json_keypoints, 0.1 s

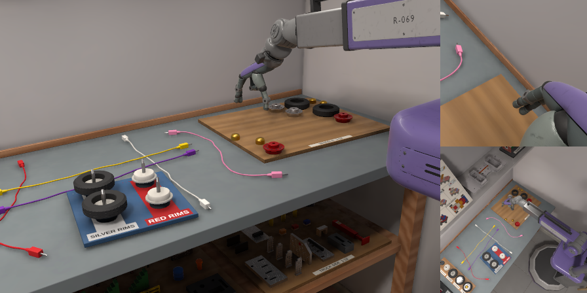R 776 -79 86, -1 1 -100, 99 15 0, 93, tips 15 -7 122, 24 101 120, 7 102 123, -8 31 78, -19 32 70. Base. Camera -196 693 447, 77 -52 -37, -57 -82 -3
{"arm": {"points": [777.1, -80.2, 206.3, 720.5, -87.7, 86.5, 832.4, -71.3, 86.0], "thumb": [15.0, -7.0, 122.2], "index": [23.5, 101.0, 119.9], "middle": [6.5, 101.5, 123.2], "ring": [-8.3, 31.5, 77.5], "little": [-18.6, 32.1, 70.2]}, "base": [0.0, 0.0, 0.000]}

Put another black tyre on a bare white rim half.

{"arm": {"points": [790.1, -134.6, 204.2, 734.2, -140.5, 84.0, 846.5, -127.5, 84.4], "thumb": [15.0, -6.8, 122.2], "index": [23.5, 101.1, 119.9], "middle": [6.5, 101.7, 123.2], "ring": [-8.4, 31.3, 76.7], "little": [-18.1, 32.1, 70.3]}}
